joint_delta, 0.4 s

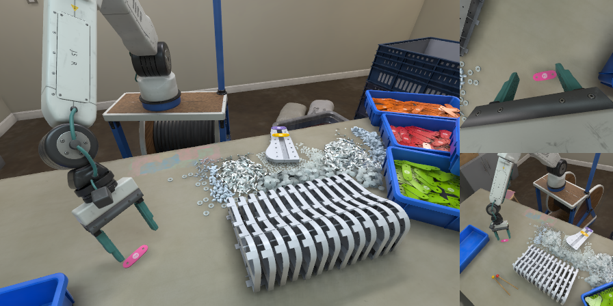R joints -4 40 98 -136 -32 -88, 918 104 56, 26 39 -88, 83 -55 -1, 75. Camera 1178 322 481, -80 -4 -60, -3 100 -3

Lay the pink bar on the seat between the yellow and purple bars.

R504517489505509490500
